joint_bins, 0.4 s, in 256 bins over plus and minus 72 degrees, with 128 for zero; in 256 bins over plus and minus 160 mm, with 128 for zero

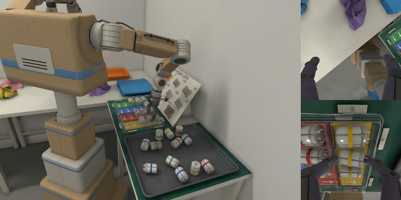R joints 75 61 -116 102 -52 -4 -89, 262 -372 41, -12 16 -98, -80 -61 0, 51, tips 0 -34 146, 0 34 147. L joints 125 24 -111 91 -84 31 -117, 413 229 373, 0 0 -100, 0 -100 0, 126, tips 0 75 146, 0 -74 147. Torso joints 609. Base. Camera -632 -662 634, 85 28 -45, 34 -94 5

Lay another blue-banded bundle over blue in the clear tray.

132 133 129 136 123 127 131 134 128 123 128 128 132 128 128 128 128 128 128 128 128 255 128 128 128 128 128 128 128 128 128 128
